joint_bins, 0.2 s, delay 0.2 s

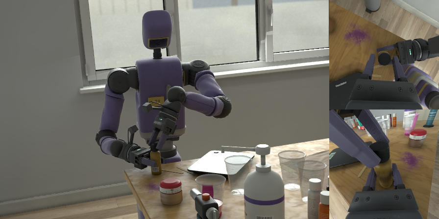R joints 7 19 -8 106 -102 34 -59, 429 -78 44, 74 66 -12, 67 -74 0, 33. L joints 70 12 -57 93 -120 81 1, 425 -77 102, 23 -49 -84, -91 -42 0, 40. Torso joints 248. Camera 1781 -227 504, -97 13 -20, 15 99 -7

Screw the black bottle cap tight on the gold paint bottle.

128 128 128 128 128 128 128 0 144 102 125 90 127 161 184 151 128
